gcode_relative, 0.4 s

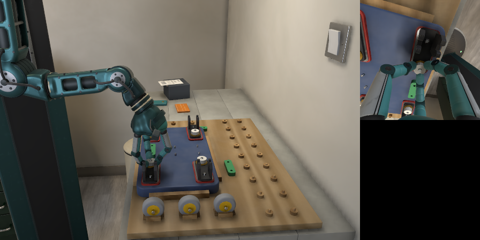R 258 235 877, 0 0 -100, -76 -65 0, 19, tips 0 -17 151, 16 9 151, -16 9 151. Base. Camera 922 -137 1323, -75 53 -40, 59 81 -1

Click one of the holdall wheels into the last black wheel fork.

G91 G1 X-0.1 Y0.6 Z0.3 A0.1 B-0.1 C-10.6 S4.0
